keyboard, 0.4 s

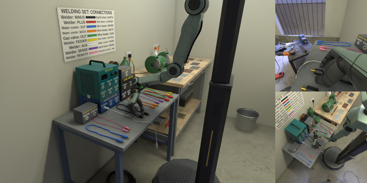R 17 651 1204, 42 82 -38, -67 0 -74, 19, tips 20 29 149, 20 82 150, 8 52 90, -13 48 80. Base. Camera 1480, 0 37 93, 100 0 0

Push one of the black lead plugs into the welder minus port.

> f10 x1
